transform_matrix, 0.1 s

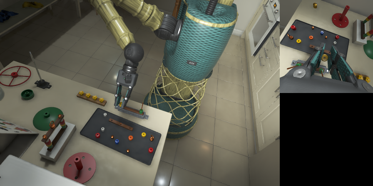R 685 -289 137, 58 -1 -81, -2 -100 -1, 20. Base. Camera 1188 -121 818, -65 -11 -75, -29 95 11
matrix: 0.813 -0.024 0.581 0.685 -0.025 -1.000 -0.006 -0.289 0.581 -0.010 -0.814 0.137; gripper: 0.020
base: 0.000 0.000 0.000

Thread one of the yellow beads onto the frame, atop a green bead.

matrix: 0.817 -0.024 0.576 0.669 -0.022 -1.000 -0.011 -0.294 0.576 -0.004 -0.817 0.148; gripper: 0.000
